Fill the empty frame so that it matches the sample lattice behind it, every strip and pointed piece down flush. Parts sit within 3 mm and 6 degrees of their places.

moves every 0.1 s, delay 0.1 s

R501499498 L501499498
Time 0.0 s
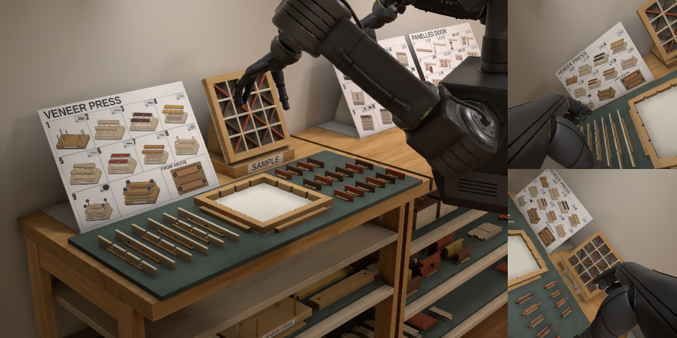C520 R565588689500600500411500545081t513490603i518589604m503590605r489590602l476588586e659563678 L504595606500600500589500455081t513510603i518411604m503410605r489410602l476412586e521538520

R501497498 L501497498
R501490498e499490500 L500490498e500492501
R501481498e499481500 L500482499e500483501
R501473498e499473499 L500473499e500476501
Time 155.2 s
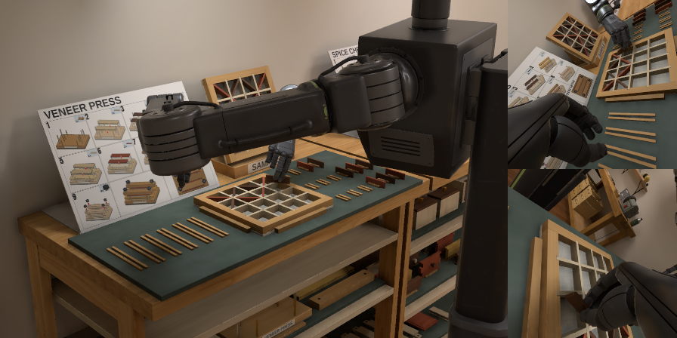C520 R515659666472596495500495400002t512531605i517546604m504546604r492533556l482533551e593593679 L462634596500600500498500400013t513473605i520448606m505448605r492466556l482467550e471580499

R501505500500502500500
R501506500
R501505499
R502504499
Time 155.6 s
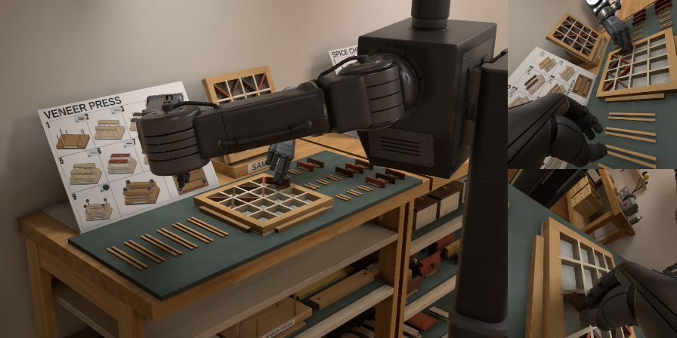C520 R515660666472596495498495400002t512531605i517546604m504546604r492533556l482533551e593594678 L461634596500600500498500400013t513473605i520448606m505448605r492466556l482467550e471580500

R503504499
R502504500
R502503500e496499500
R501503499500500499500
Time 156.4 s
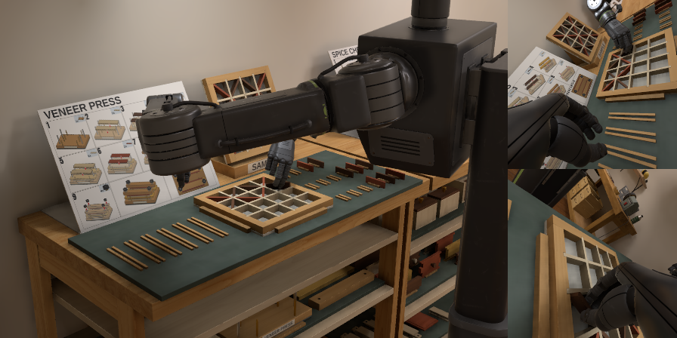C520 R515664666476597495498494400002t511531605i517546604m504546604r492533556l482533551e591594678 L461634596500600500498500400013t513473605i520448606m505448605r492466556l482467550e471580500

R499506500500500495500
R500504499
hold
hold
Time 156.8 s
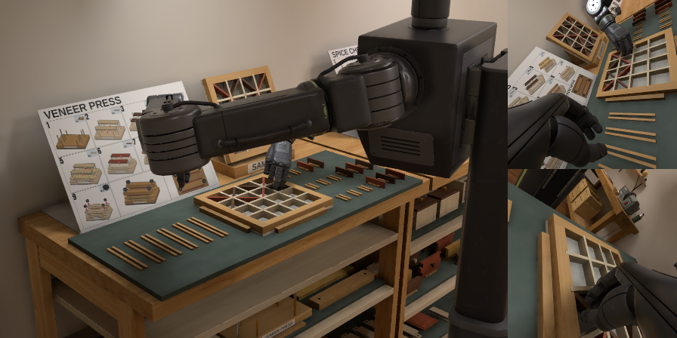C520 R515666666481598495497494400002t511531605i517546604m504546603r492533556l482533551e588595677 L461634596500600500498500400013t513473605i520448606m505448605r492466556l482467550e471580500

hold
Rt500502499i500499499m500498499
R500500500t501500500i500500501m500499500
Rt500499500i500501500m500501500
R500499501t500499500i500502500m500502500
R501495501t500498500i500502500m500503500
R501490500t500497500i500503500m500503500
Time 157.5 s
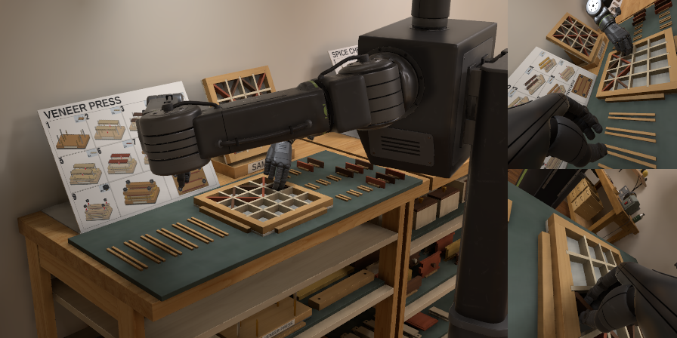C520 R515666666481598495498494400005t511530605i517547605m504547604r492533556l482533551e587595677 L461634596500600500498500400013t513473605i520448606m505448605r492466556l482467550e471580500

R502485500
R505481502500502500500t500498500
R513478508500506500500t501498500i501501501m501500501
R522477515499510500500t501499499i502501500m501501501
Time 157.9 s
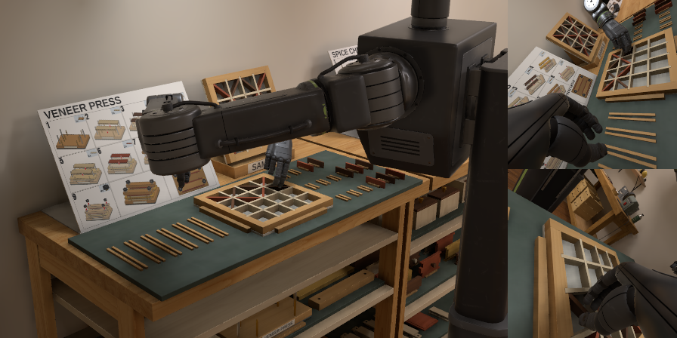C520 R515662667481598495497495400011t511527605i517550605m504550604r492533556l482533551e589594678 L461634596500600500498500400013t513473605i520448606m505448605r492466556l482467550e471580500

R533483524499515500500i502501500
R542491530498518500500t501501500
R547497533499520500500
R548499534498520500500e543482500
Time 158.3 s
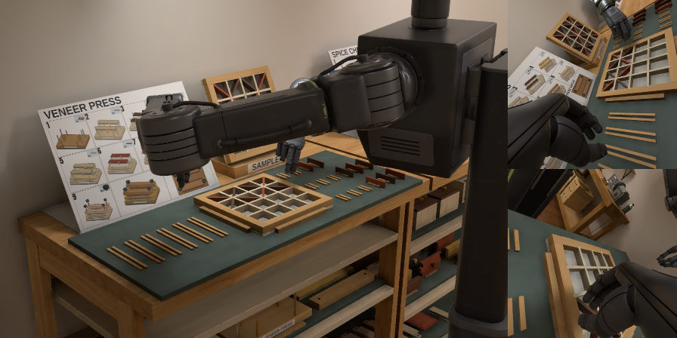C520 R525656674481598498481494402012t512526604i519551605m505551605r492533556l482533551e602589680 L461634596500600500498500400013t513473605i520448606m505448605r492466556l482467550e471580500

R548500535499520500500
R548502535499521500500m500501501
R548505535499521500500
R548508534499521500500
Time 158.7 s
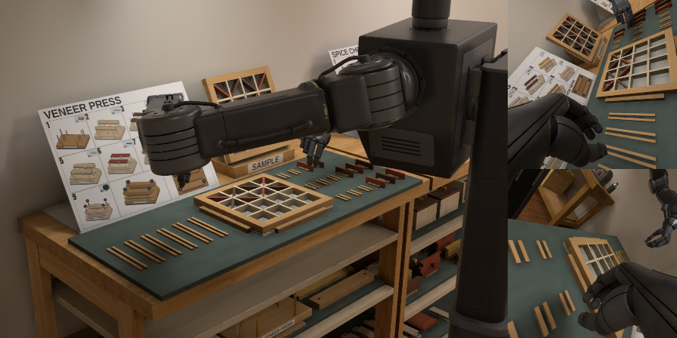C520 R541656687480598501458492410012t512527605i519551605m505551605r492533556l482533551e617582680 L462634596500600500498500400013t513473605i520448606m505448605r492466556l482467550e471580500

R544509532499520500500
R538509528499520500500
R528508520499517500500
R520506513499513500500
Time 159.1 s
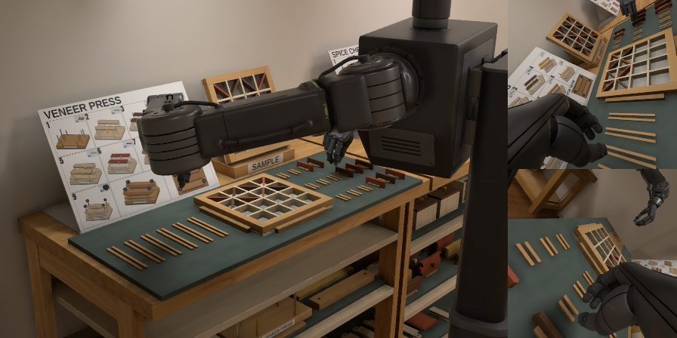C520 R557659698480598504437490423012t512527605i519551605m505552606r492533556l482533551e626578677 L462634596500600500498500400013t513473605i520448606m505448605r492466556l482467550e471580500

R511503506500508500500
R505501502
hold
hold
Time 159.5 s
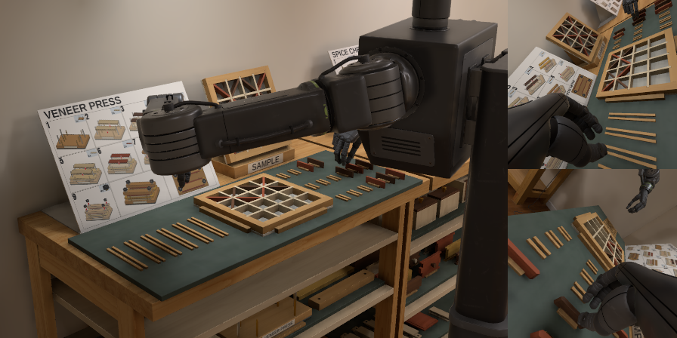C520 R562661702481598506428490431012t512527605i519551605m505552606r492533556l482533551e629577677 L462634596500600500498500400013t513473605i520448606m505448605r492466556l482467550e471580500

hold
hold
R500499498
hold
R500499498
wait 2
R500507498
R499514498
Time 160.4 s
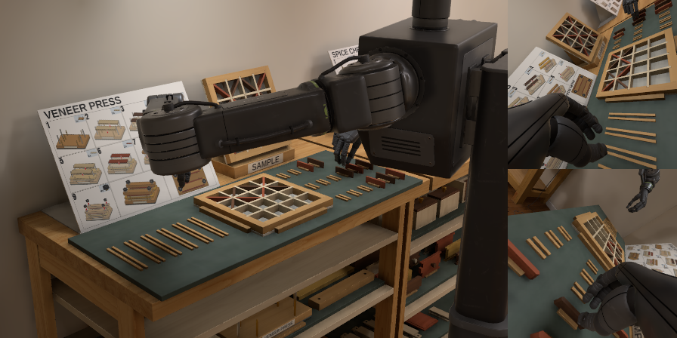C520 R561661702481598506428490431012t512527605i519551605m505552606r492533556l482533551e629577677 L462634596500600500498500400013t513473605i520448606m505448605r492466556l482467550e471580500

R499516498
R500513498
R500508498
hold
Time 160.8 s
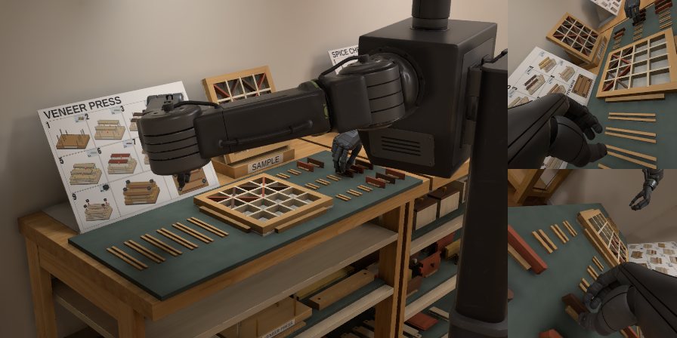C520 R561667701481598505428490431012t512527605i519551605m505552606r492533556l482533551e627580677 L462634596500600500498500400013t513473605i520448606m505448605r492466556l482467550e471580500

hold
hold
Rt500505500i499498500m499498500
Rm499496499
Rt501505499i499498500
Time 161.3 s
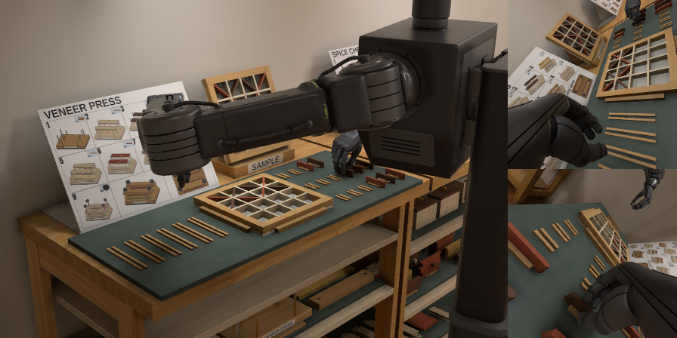C520 R561667701481598506428490431009t512529605i519551605m504551606r492533556l482533551e626581677 L462634596500600500498500400013t513473605i520448606m505448605r492466556l482467550e471580500

Rt501506499i499498500m499496498
Rt501508498i499498500m499496498
Rt501508498i500498500
Rt500508498i500497500m500496499
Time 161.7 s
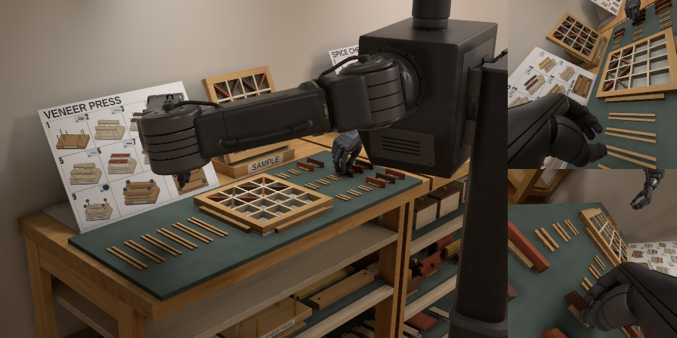C520 R561667702481598506428490431004t513531605i518548605m503548604r492533556l482533551e626581677 L462634596500600500498500400013t513473605i520448606m505448605r492466556l482467550e471580500

Rt500509497i500497499m501496498
Ri499496498
Ri499496498m501496498
Rt499509497i499496498
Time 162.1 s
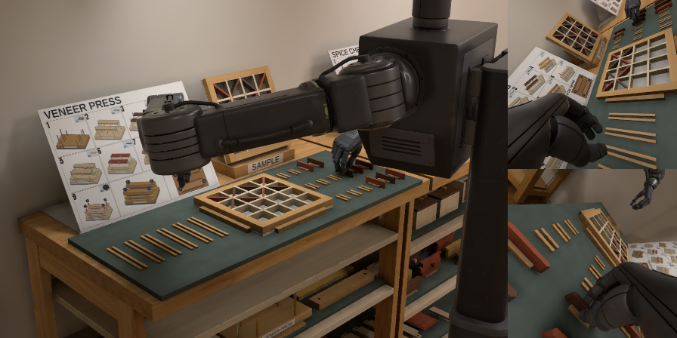C520 R561667702481598506428490431003t512531605i518546604m504546604r492533556l482533551e626580677 L462634596500600500498500400013t513473605i520448606m505448605r492466556l482467550e471580500

Ri500497499
Rt499510497i501498500
hold
R500496499
